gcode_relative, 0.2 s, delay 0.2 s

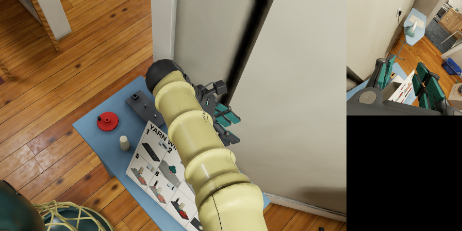R 645 -387 476, 24 -72 -65, -88 -44 16, 52. Camera 298 -434 1167, 38 24 -89, 59 -80 4

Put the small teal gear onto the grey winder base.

G91 G1 X12.2 Y-10.3 Z-44.7 A2.0 B-0.1 C-4.5 S51.7
